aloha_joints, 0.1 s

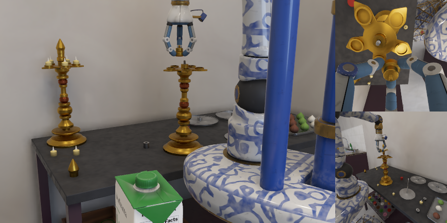R joints 47 -4 29 100 3 84 -146, 389 -95 356, 0 2 -100, -61 79 1, 26, tips 0 -21 146, 18 10 145, -18 10 145. Torso joints 449. Base. Camera -339 850 443, 62 -75 -24, -77 -64 0
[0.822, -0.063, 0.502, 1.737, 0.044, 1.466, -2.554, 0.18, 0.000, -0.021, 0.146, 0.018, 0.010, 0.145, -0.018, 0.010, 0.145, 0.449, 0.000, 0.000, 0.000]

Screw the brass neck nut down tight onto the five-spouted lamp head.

[0.828, -0.039, 0.475, 1.715, 0.022, 1.464, -2.714, 0.08, 0.000, -0.014, 0.143, 0.009, 0.006, 0.141, -0.008, 0.004, 0.141, 0.449, 0.000, 0.000, 0.000]
